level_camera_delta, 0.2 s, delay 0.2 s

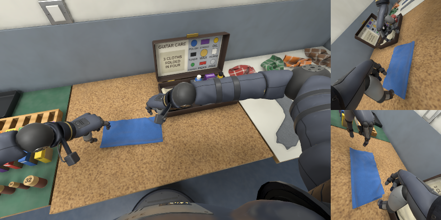R -37 522 334, 0 100 0, -80 0 59, 31, tips 15 15 124, 15 78 125, 6 43 74, -10 40 66, -21 39 60. L -253 523 254, -2 99 15, -63 10 -77, 31, tips 15 -15 124, 15 -78 126, 6 -43 74, -10 -40 66, -22 -39 59. Base. Head -8 55. Camera 626, 0 82 58, 100 0 0

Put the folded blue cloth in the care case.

R457514518500470500502t500499500i500501500m500500500r500500500l500500500 L550516504504532506502t500500500i500499500m500500500r500500500l500500500 E499500
